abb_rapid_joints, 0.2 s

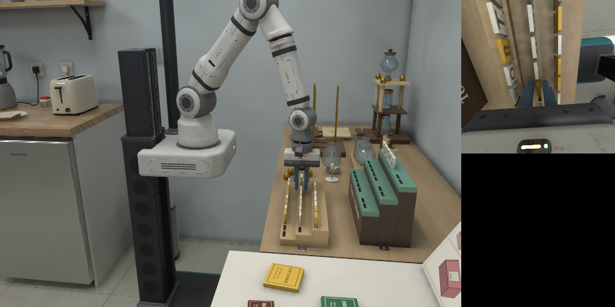R joints 21 33 129 0 18 -112, 437 -145 60, 1 0 -100, -100 0 -1, 18. Torso joints 541. Base. Camera 445 -1396 577, -18 93 -31, 98 18 -3
MoveAbsJ [21.1,33.5,128.5,0.4,17.7,-111.7], vmax, fine, tool0;
g_MoveTo 18.0;
Set_torso [540.8];
Set_base [0.0,0.0,0.0];

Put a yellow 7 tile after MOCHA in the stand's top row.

MoveAbsJ [21.1,33.4,128.5,0.4,17.8,-111.7], vmax, fine, tool0;
g_MoveTo 0.0;
Set_base [0.2,0.0,0.0];
